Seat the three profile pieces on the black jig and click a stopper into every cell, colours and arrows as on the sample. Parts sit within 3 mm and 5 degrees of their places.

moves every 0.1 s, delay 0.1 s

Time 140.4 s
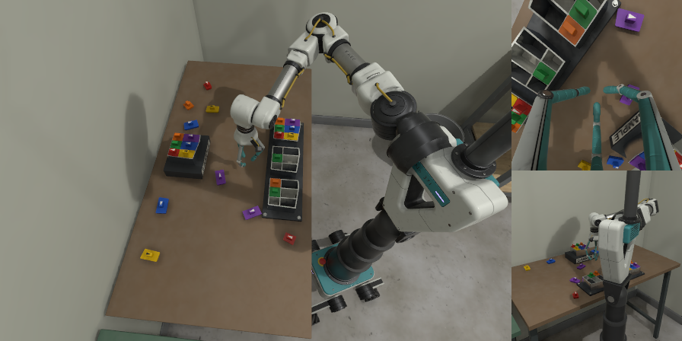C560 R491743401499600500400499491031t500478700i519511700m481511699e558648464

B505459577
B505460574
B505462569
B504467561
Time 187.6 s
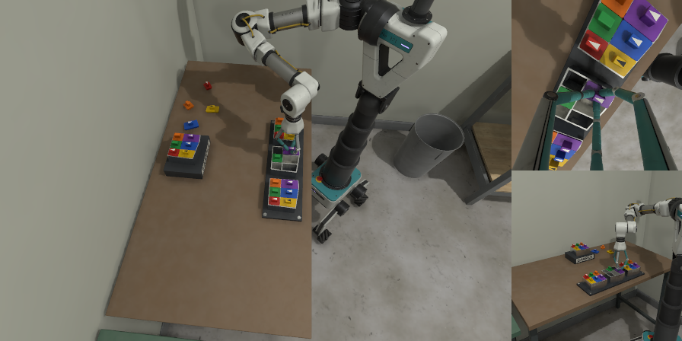C560 R540754421505600499599495490011t500489698i510506699m489506699e496669503

hold
hold
hold
R501501500t500505498i489496496m511496496
R501498500t500499500i500500501m500500501
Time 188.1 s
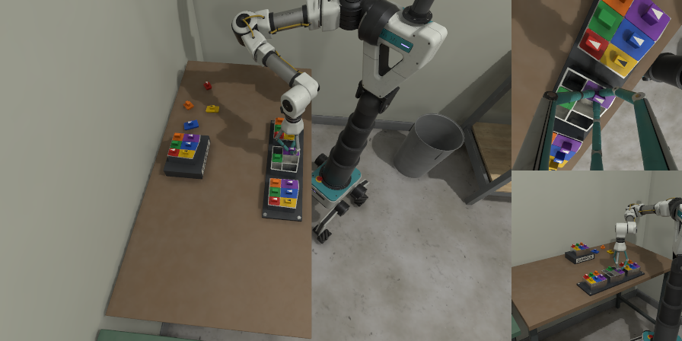C560 R540754421505600499599495490011t500489697i510506698m489506698e496669503

R501492501i501500500m499500500
R500484502500501501500t500498500i501500500m499500500
R495478509500502501500t500498500i501501499m499501499
R486476518500505501500t500497500i502502500m499501499
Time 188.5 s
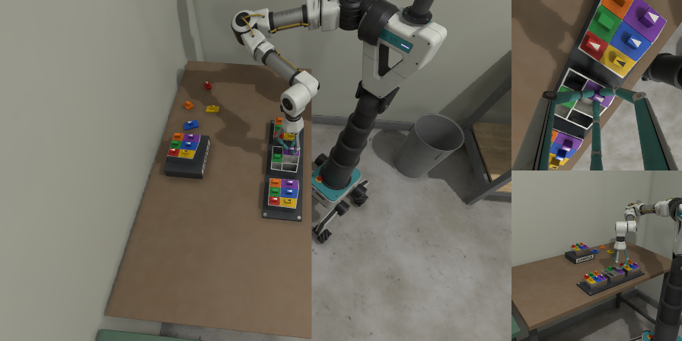C560 R539750422505600499599495489016t500487698i512506699m485507699e495667504

R472482534500508500500t500494501i506504501m496504500
R460490547501512500500t500494502i506504501
R452496556501514500500t500495501e516479577
R449499559501515501500t500497501i502501500m498501500
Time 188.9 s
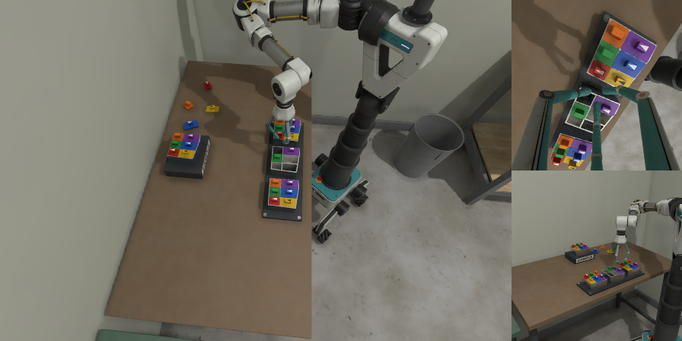C560 R527746436505600499597495477029t500480699i518511700m482511699e498661524

R449499559501515501500
R449499560501515501500i501500500
R449499560501515501500
R449499560501515501500
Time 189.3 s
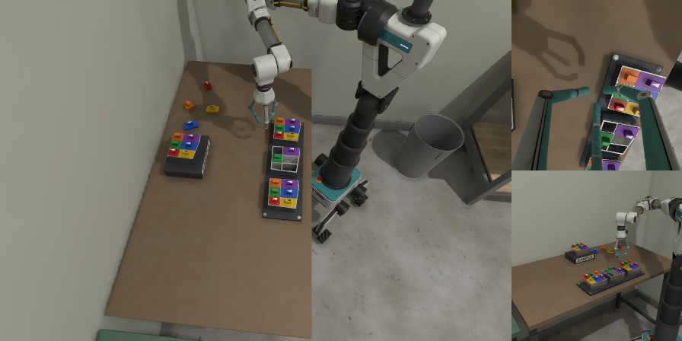C560 R508746457504600498592496460031t500478700i519511700m481511699e508655548

R449499560502515501500
R449498560502515501500
R448498559501515501500
R448498559501515501500
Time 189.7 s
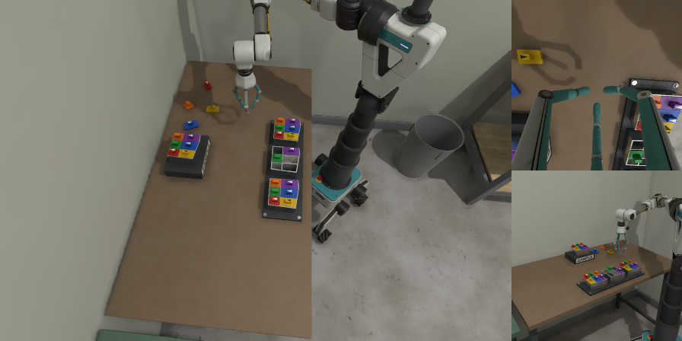C560 R492746475503600499584497446031t500478700i519511700m481511699e516652559

R449499560501515502500
R449499560501515502500
R449499560501515502500
R448499560501515501500
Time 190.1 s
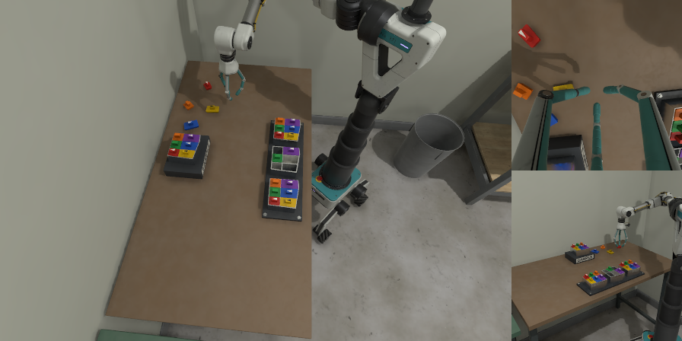C560 R473746496502600499573498431031t500478700i519511700m481511699e524648568

R448501560501515501500
R449506559501515501500
R449517559501515502500
R452528556501514502500
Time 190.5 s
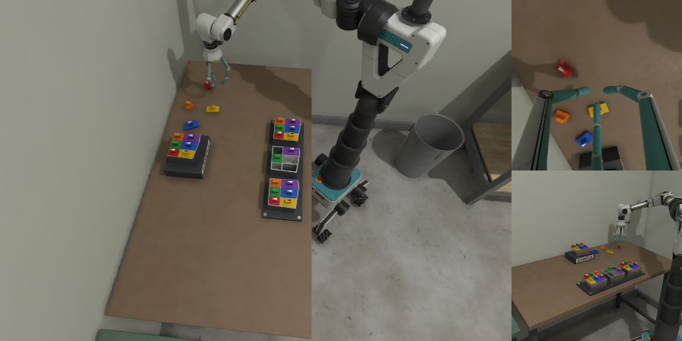C560 R454748517502600499559498419031t500478700i519511700m481511699e526647569

R461537547501512502500
R471539534501509502500
R485535519
R494526508
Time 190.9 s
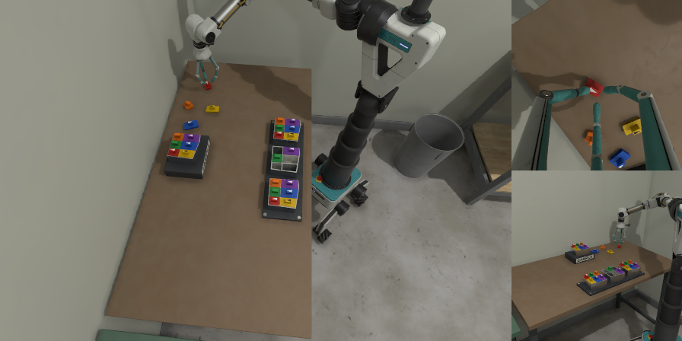C560 R441760533501600500547499412031t500478700i519511700m481511699e521650565

R500515502
R502506500
hold
hold
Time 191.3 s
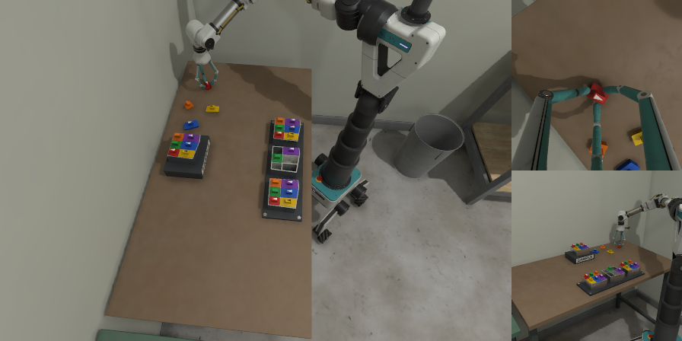C560 R439766534500600500547500412031t500478700i519511700m481511699e519652562

R502498499500500500500
hold
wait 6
R503498500t500505500i495498500m504498500
R503498500500499500500
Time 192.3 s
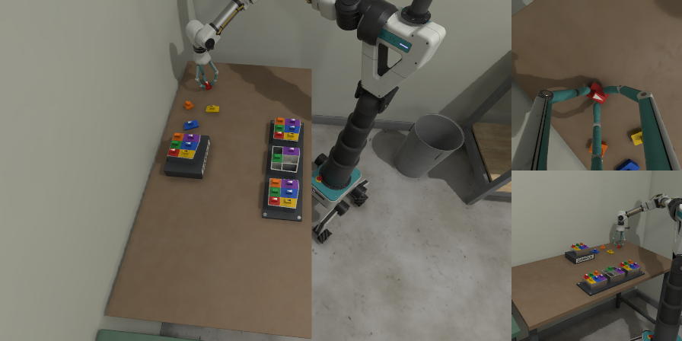C560 R439766534500600500547500412031t500478700i519511700m481511699e519652562

Rt500505500i496498500m504498500
Rt500505500i496497500m503498500
Rt500505500i496497500m503498500
R502499500t500505500i496497500m503498500
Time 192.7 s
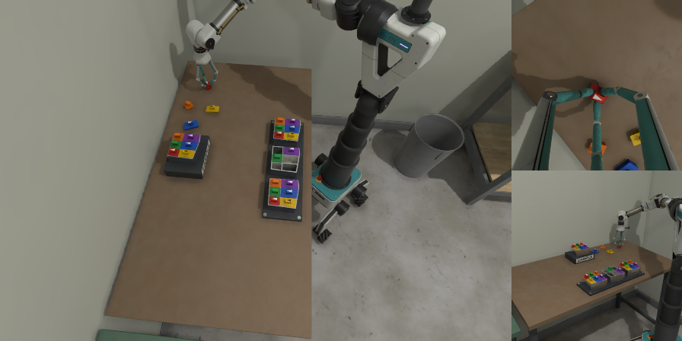C560 R440766534500600500547500412016t500487700i512507700m486508699e519652563

Rt500505500i495497500m504498500
Rt500502499i498499499m501499500
Rt500507497i491495496m509495497
R502497500t500513494i483490492m516490493
R502490499t500516494i479488491m521488491
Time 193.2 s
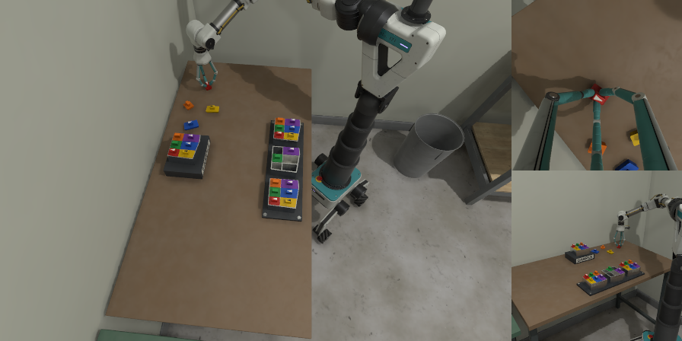C560 R440766534500600500547500412012t500489699i510506699m487507699e519652563

R504480497500501500500
R514466486500507500500
R527455474500514500500
R541449458500522501500i480489491m520489491
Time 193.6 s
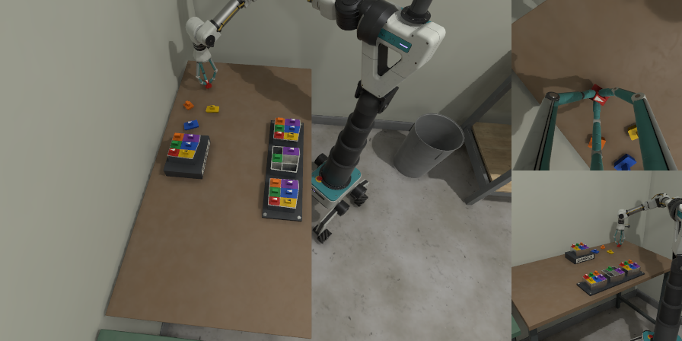C560 R441761533500600500545500411010t500491698i510506699m488507699e521650565

R550450447500527501500
R554461440500531501500
R555475437499532500500
R554488436499533500500
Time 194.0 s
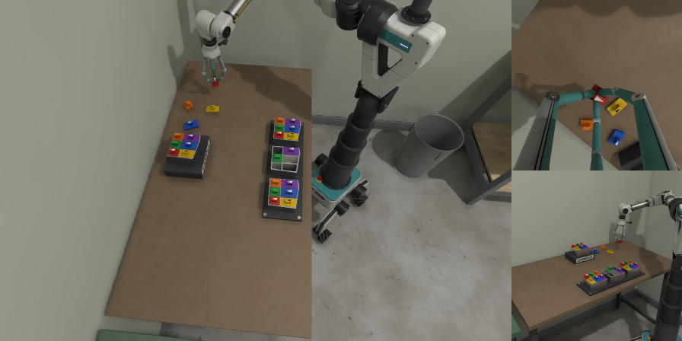C560 R456745516498600501517501402010t500491698i510506699m488507699e527645571

R554495435499533500500
R552498434499533500500
R551499433499533500500
R550499432498533500500
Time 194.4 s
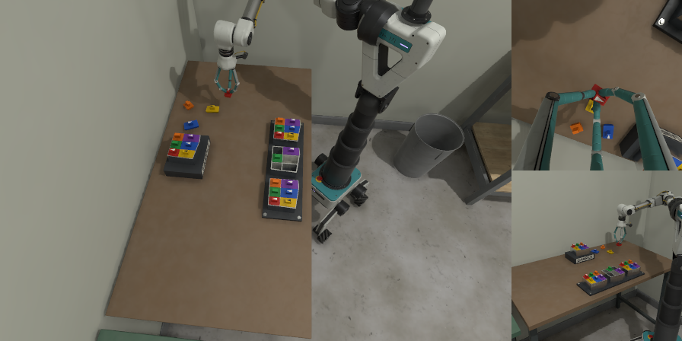C560 R474742494497600501478500402010t500491698i510506699m488507699e525646568

R549499432498533500500t500513495i479489491m521490491
R547499431499533500500e468519463
R546499430499533501500e466521454
R545498429499533501500e465519446
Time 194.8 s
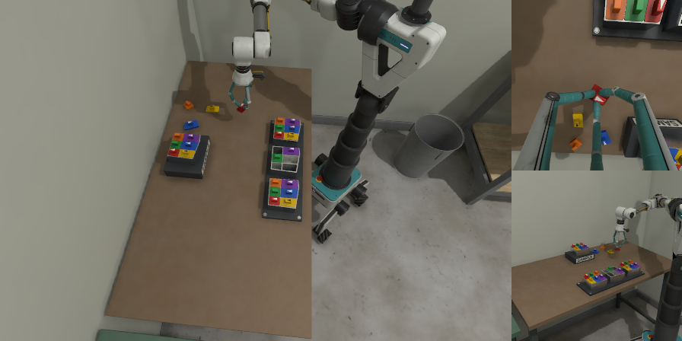C560 R493742467497600501438499421009t500491698i510506699m488507699e511655553

R544499429498533501500e468523440
R543499429498532500500e471524434
R541499428498532500500e475524428
R540499427498533501500
